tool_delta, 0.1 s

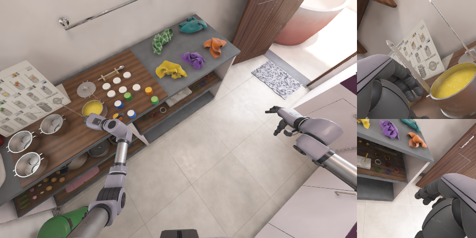R 468 637 230, 0 100 0, -3 0 100, 96, tips 15 -12 123, 26 105 124, 5 106 125, -16 106 122, -40 102 103. L -480 746 279, -51 85 16, 79 53 -31, 32, tips 15 -23 125, 23 -70 125, 5 -70 125, -13 -71 121, -33 -71 109. Base. Camera 856, 0 93 36, 100 0 0

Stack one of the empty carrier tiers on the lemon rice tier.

R499500500500500500500 L453480517496501501499t500500500i500499500m500499501r500500500l500500500 B500500500
